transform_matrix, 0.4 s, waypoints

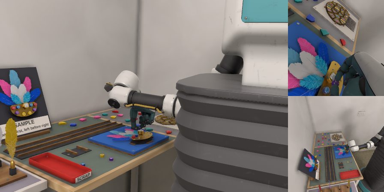R 430 -323 61, 0 -1 -100, -18 -98 1, 3, tips 18 33 106, 18 58 108, 7 44 67, -10 41 60, -22 41 54. Base. Camera -43 645 391, 42 -89 -18, -90 -43 4
matrix: 0.984 -0.176 -0.003 0.430 -0.176 -0.984 -0.007 -0.323 -0.002 0.007 -1.000 0.061; gripper: 0.003; thumb: 0.018 0.033 0.106; index: 0.018 0.058 0.108; middle: 0.007 0.044 0.067; ring: -0.010 0.041 0.060; little: -0.022 0.041 0.054
base: 0.000 0.000 0.000

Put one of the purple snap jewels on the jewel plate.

matrix: 0.984 -0.176 -0.003 0.429 -0.176 -0.984 -0.005 -0.323 -0.002 0.005 -1.000 0.061; gripper: 0.000; thumb: 0.018 0.035 0.105; index: 0.019 0.054 0.107; ring: -0.010 0.042 0.060
base: -0.001 0.024 -0.007
